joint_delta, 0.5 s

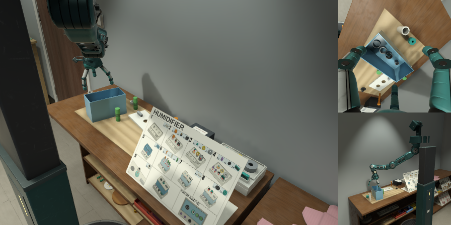R joints -53 51 42 26 -113 52, 376 440 202, 13 4 -99, 98 11 14, 141, tips 0 -79 153, 68 39 153, -69 40 153. Torso joints 794. Base. Camera -241 -630 752, 64 56 -52, 68 -73 5

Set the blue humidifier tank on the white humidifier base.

R514399618574553694501t500500500i500500500m500500500 B500500500
